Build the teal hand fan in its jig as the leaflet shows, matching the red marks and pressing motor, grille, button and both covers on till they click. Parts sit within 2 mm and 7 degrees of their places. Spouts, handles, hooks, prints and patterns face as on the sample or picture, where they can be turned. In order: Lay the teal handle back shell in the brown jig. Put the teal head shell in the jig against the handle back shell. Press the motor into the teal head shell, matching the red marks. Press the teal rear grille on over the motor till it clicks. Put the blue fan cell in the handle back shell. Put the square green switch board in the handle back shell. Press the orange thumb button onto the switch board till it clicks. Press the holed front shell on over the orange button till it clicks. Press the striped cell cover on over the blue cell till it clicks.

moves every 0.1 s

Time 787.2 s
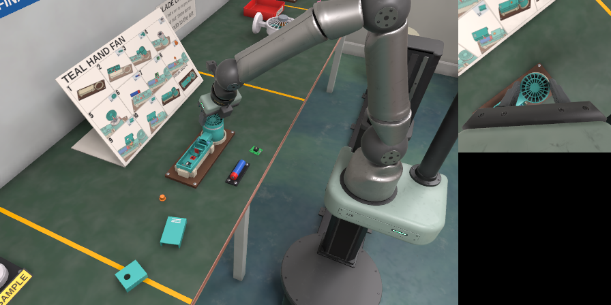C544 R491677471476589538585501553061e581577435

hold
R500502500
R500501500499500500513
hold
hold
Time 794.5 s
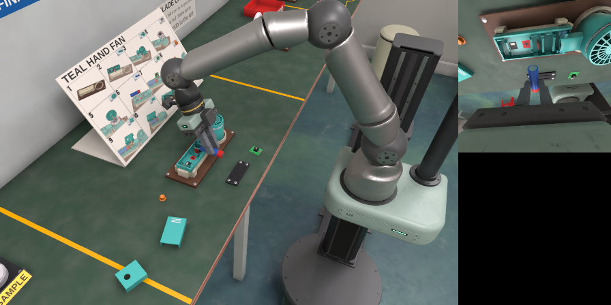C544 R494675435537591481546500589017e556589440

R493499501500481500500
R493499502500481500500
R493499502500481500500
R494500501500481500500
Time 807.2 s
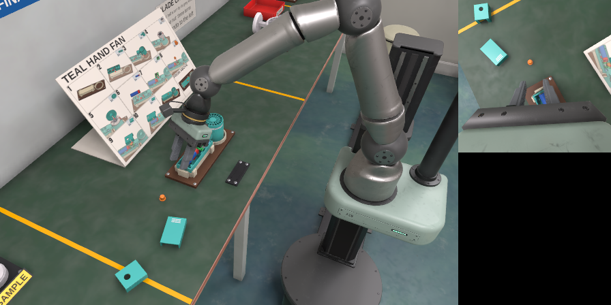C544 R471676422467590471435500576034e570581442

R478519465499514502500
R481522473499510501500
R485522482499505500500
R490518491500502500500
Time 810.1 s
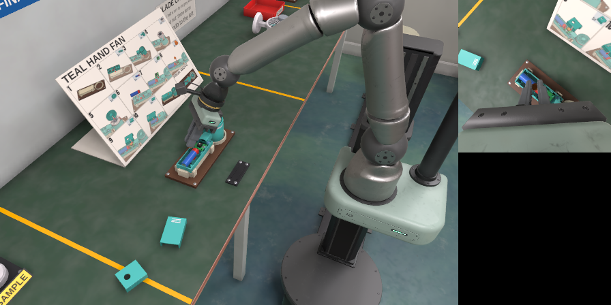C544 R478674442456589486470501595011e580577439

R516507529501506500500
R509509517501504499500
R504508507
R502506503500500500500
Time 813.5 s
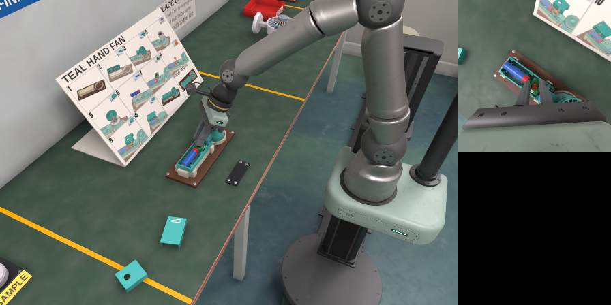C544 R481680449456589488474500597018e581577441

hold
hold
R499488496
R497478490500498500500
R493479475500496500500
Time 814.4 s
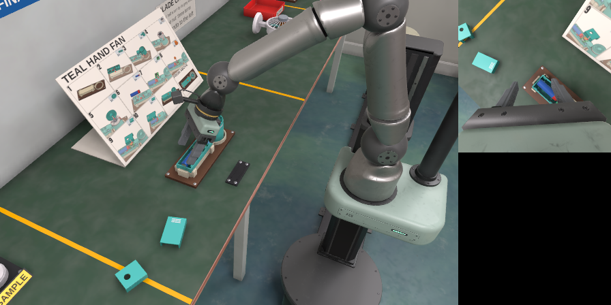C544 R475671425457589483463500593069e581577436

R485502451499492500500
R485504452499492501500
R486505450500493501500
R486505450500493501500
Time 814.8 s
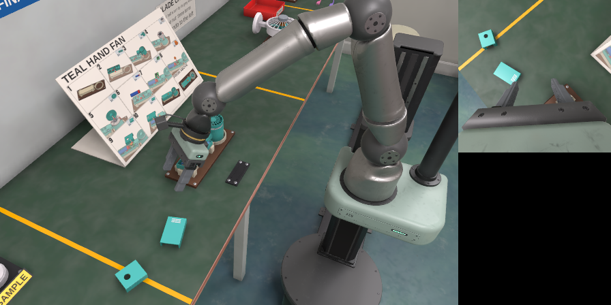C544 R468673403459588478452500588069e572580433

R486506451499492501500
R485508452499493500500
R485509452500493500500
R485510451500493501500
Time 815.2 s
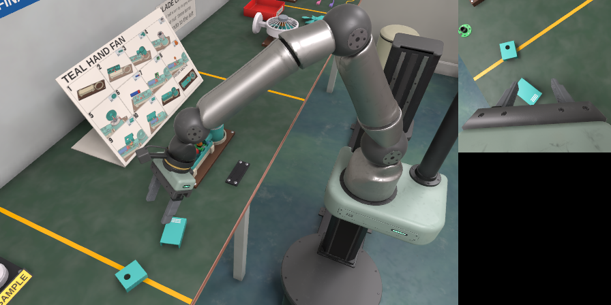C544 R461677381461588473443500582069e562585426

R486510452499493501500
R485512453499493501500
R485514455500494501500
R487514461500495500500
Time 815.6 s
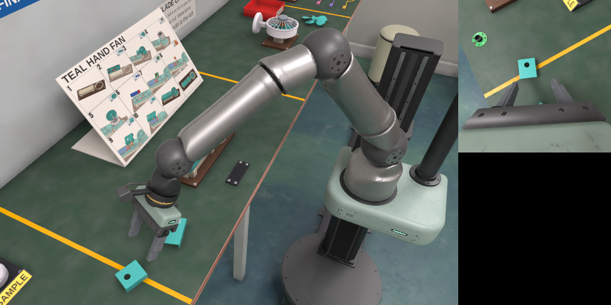C544 R455682361464588469435500576069e551593418

R489513471499496500500
R491512483
R495510491500499501500
R498506497
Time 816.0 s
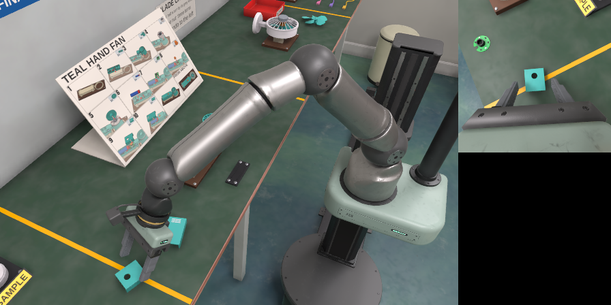C544 R452687354464588468433500574069e546599413

R499502499
hold
hold
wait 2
R497506498
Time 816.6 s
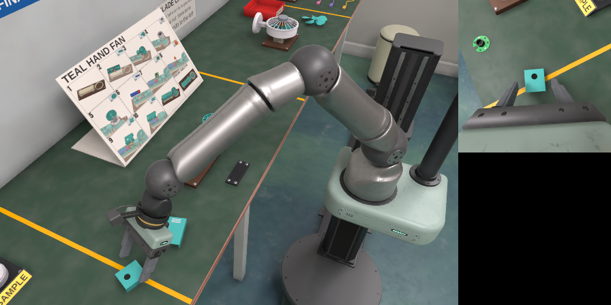C544 R452687354464587468433500574069e545599413

R494513495500499500500
R494515494
R496511496
R498506498
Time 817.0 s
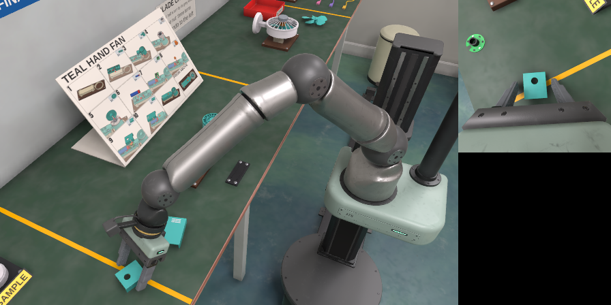C544 R449693352464588467432500573069e542603411

R498502499500500500473
R499501499
hold
hold
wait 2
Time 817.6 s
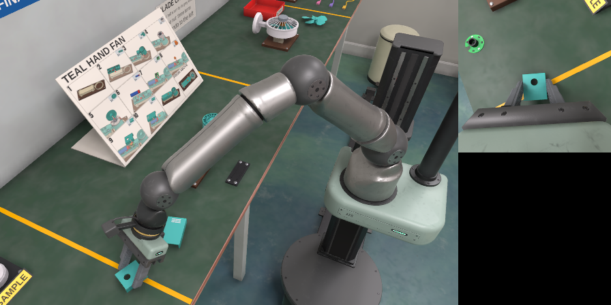C544 R449693351464588467432500573046e541604410

R503494508500499500500
R506486519500498500500
R510482531499497500500
R514485540500496500500
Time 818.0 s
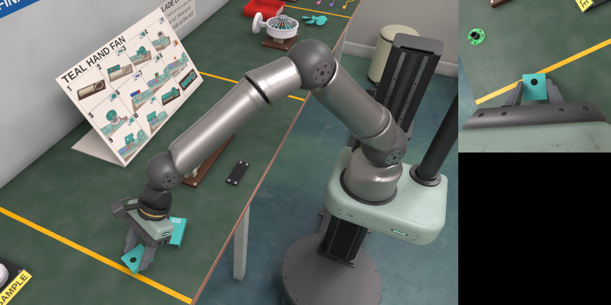C544 R452688362465587466430500571046e545599417

R516486545500495500500
R516487546500494499500
R516489547500494499500
R516489547500495499500
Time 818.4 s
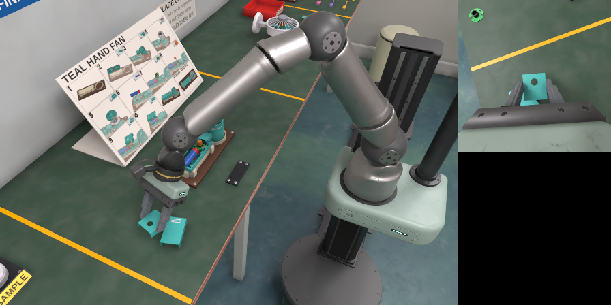C544 R460683382468587463424500565046e552591432

R517490547500495500500
R516491547500495500500
R516491547500495499500
R516491547500494499500
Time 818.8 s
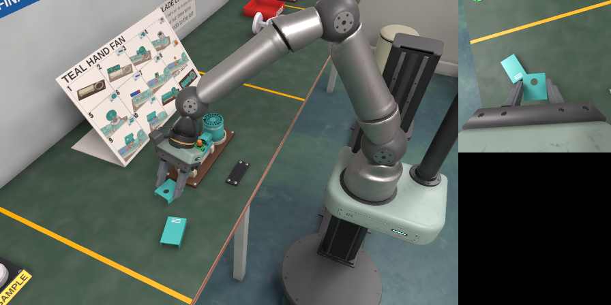C544 R467678403472587461419500559046e561586444

R516492547500494500500
R516493548500495500500e518495521
R517493548501495500500
R516494548501494500500
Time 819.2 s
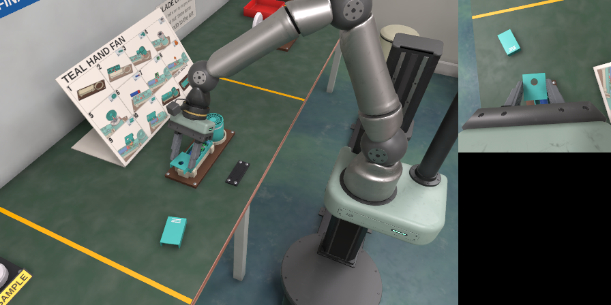C544 R474675425474588459414499552046e569583452

R516496547500494499500
R516497548500495499500
R515499545500495500500
R514503539500496500500
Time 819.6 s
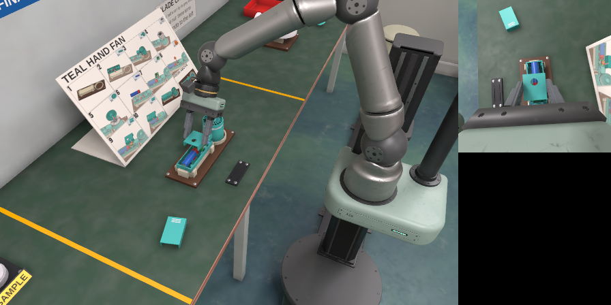C544 R481674445478587457411500545046e574583458

R509508527500497500500
R505510514
R502509505
R500506502
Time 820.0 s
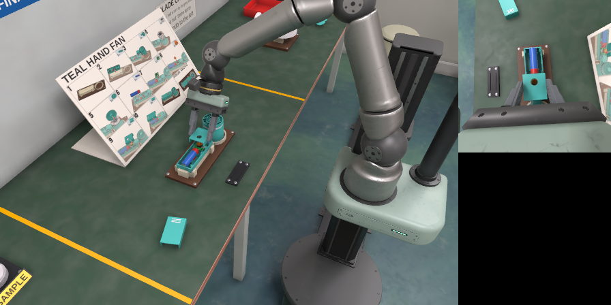C544 R483678451479587456410500543046e574584462

hold
hold
R500500499
hold
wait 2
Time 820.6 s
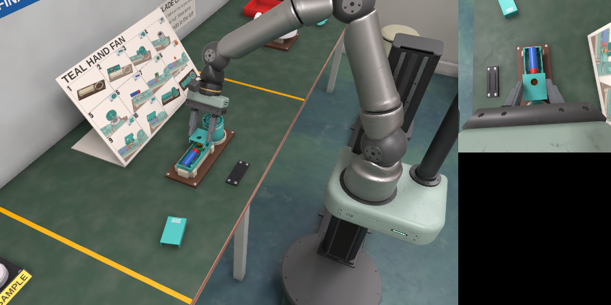C544 R483678451479588457410500543046e574584462

R500501500500500500492
R500504500
R500505500
R500505499
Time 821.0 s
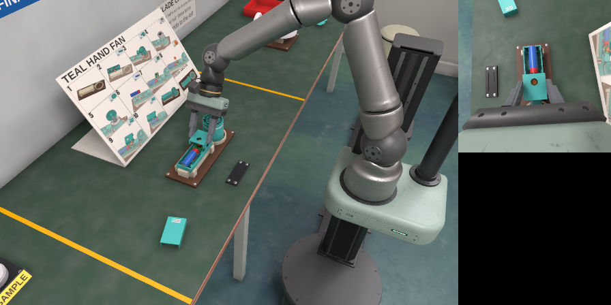C544 R483679451479588456410500543046e573584462

R500505499
R500506500
R500506501
R500505500
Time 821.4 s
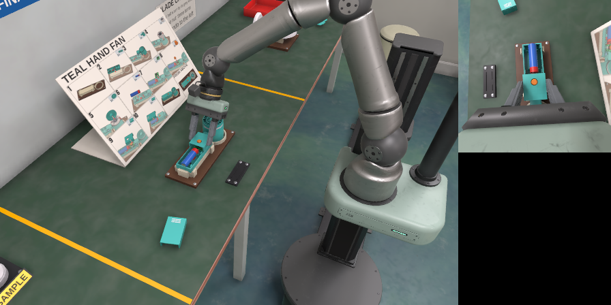C544 R483682451479588457410500543046e572585463

R500504499
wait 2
R500506499
R500508499
R500511499
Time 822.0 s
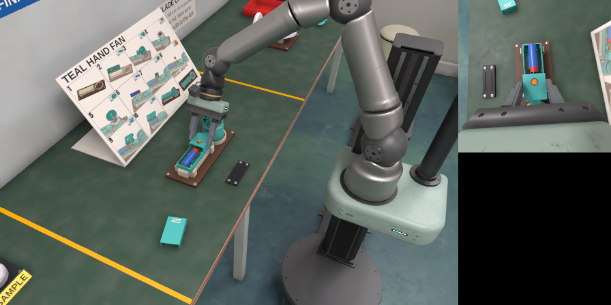C544 R483682451478587456410499543046e572585463

R501513499
R501516499
R501518499
hold
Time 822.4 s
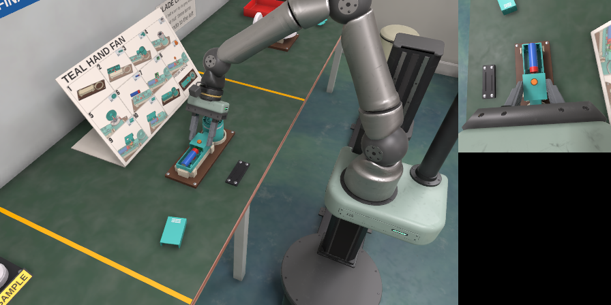C544 R483683451478587456410499543046e572585464

R500517499
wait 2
R500509499
R500502499501500499512
R500501499
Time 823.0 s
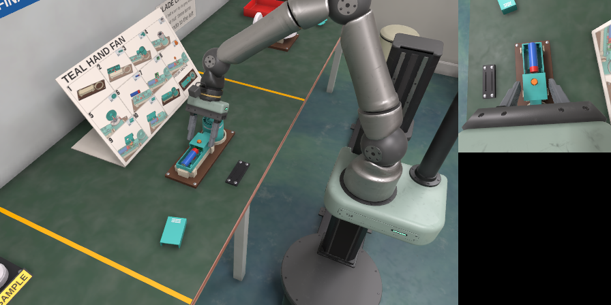C544 R483683450479587456410500543058e572585463

R500499499
hold
hold
hold
R500487498
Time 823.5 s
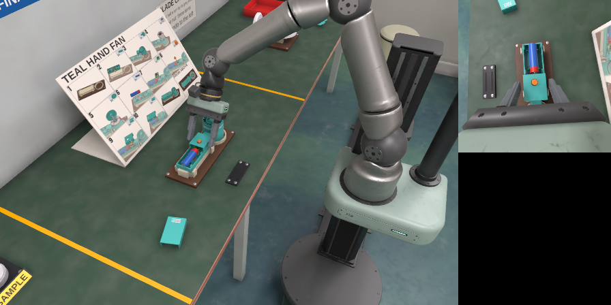C544 R483683450479588456410500543058e572585463

R499475492500499500500
R495476476501496500500e504495491
R491485460501494500511
R490494451500494500500
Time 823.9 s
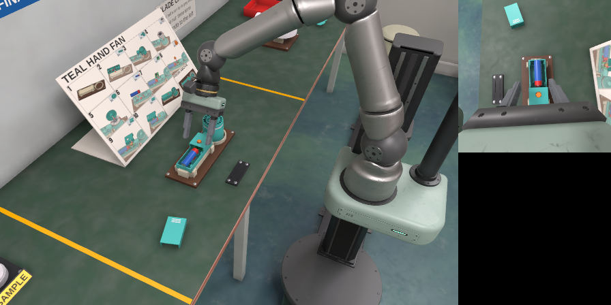C544 R482674443481588456408499540058e573583459

R491501447500493500500
R490506447500493499500
R490509448500493499500
R491511448500493500500
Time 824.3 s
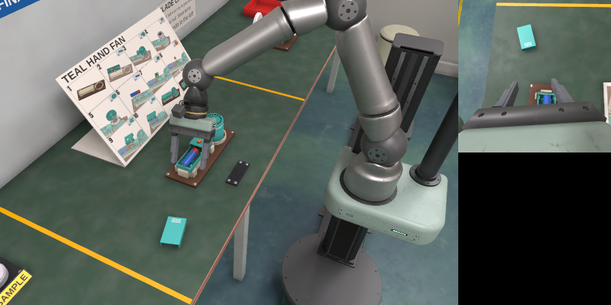C544 R477675417487588455404501528069e566585454

R491512449501493500500
R490513449501494500500
R490515451500494500500
R492515458500495501500
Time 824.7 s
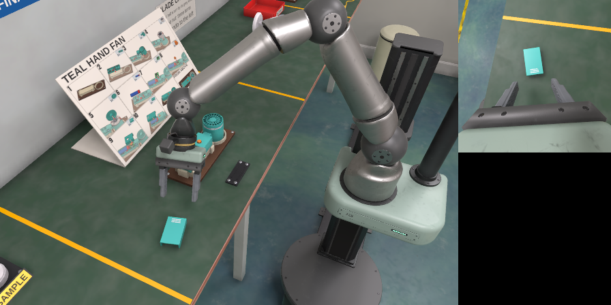C544 R473680397491589455402501520069e555590448

R494515466500496501500
R497513477
R498510488500499500500
R499506495
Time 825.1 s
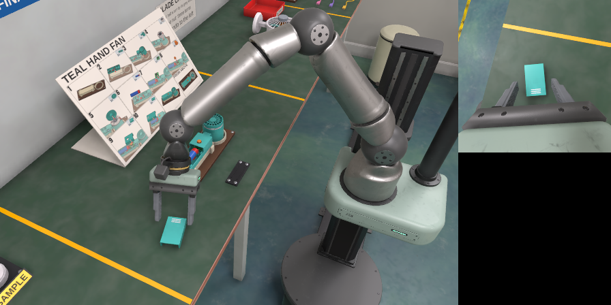C544 R471687384493589455401500515069e548594443

hold
hold
hold
hold
R499507497
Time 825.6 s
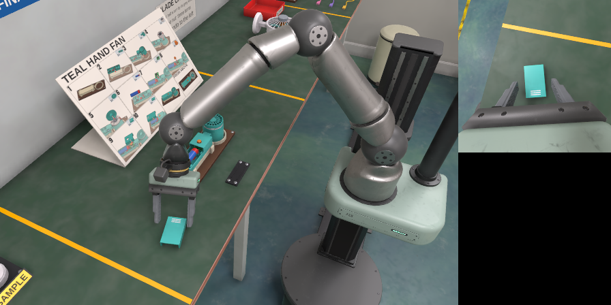C544 R471688383493589455401500514069e548595443

R499513494
R499514493
R500511494
R500507496
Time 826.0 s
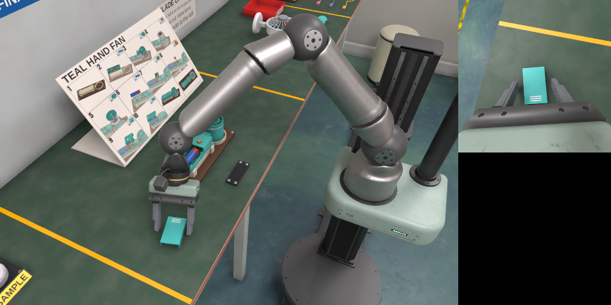C544 R470693381493589455401500514069e545597442

R500503499500500500474
hold
R500500500
R500501499
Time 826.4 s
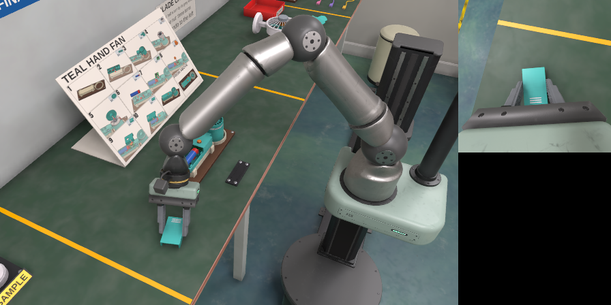C544 R470694380493589455401500514046e545597442

hold
R500501500500500500496
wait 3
R500495502500504500500
R500489505500509500500
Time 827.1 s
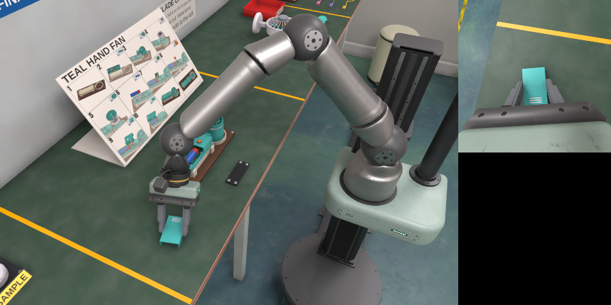C544 R470692381491589455402500519046e546597442

R501488508500513500500
R501491510500517500500
R501493511500519500500
R502493510500518500500
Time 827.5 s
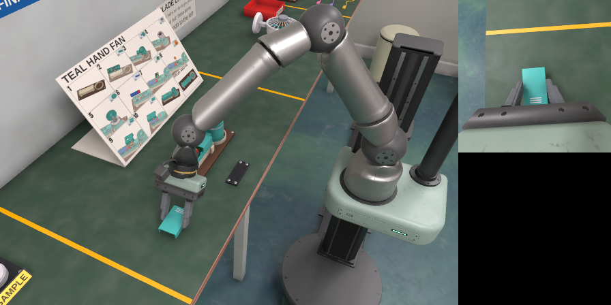C544 R471688385480589458410500543046e553591440

R501494510500518500500
R501495511500519500500
R501495511500519500500
R501494511501519500500
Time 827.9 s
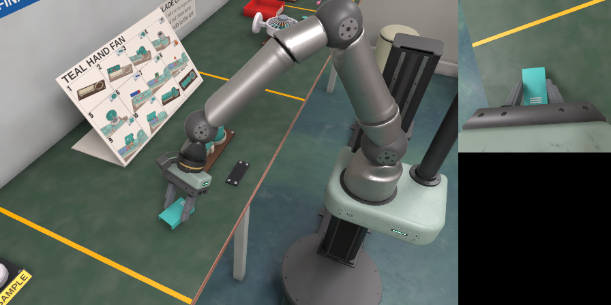C544 R471686390469589466426500567046e560586436

R501495511501519500500
R502495511500518500500
R502495511500518500500
R501495511500519500500
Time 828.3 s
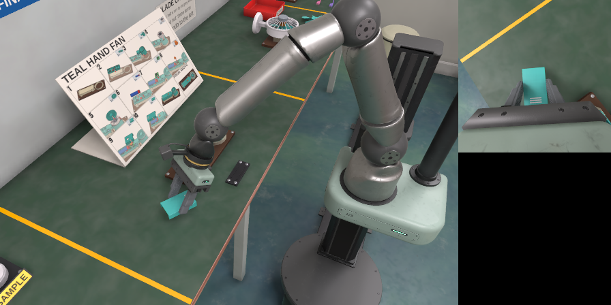C544 R472683395461589476448500585046e567582431

R501496510500519500500
R501496511501519500500
R501496511501519500500
R501496511500519500500
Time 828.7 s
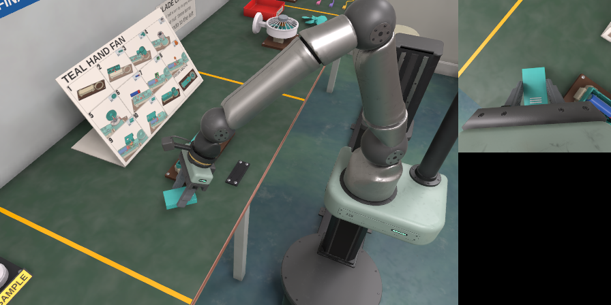C544 R472682400455589489475500597046e572580425

R502496511500519500500
R502496511500519500500
R501496511500519500500
R501496511500519500500
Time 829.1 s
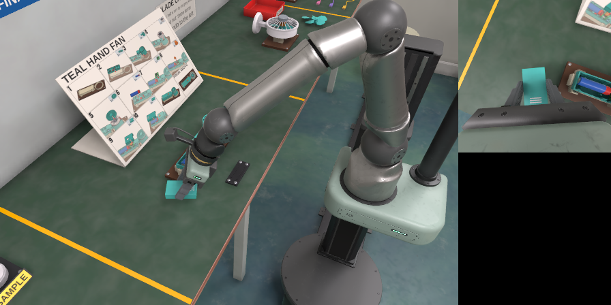C544 R473680404454589500500500600046e575580420

R501496511500519500500
R501496511501519500500
R501497511501519500500e500502493
R501497510500519500500e499502494
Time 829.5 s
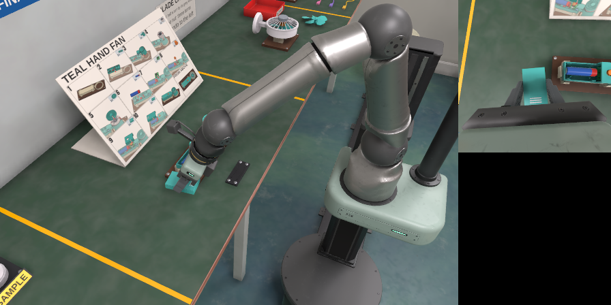C544 R474678409456589514529499596046e576580415

R501496511500519500500
R502497510500519500500
R501497511500519500500
R501497512500519500500
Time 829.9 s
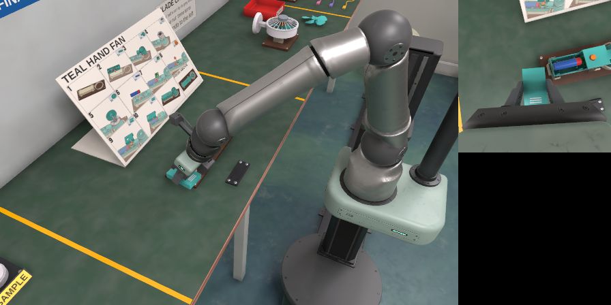C544 R474677414463589527558500581046e575582411

R501497511500519500500
R501497510500518500500
R501497511500518500500
R502497511500519500500
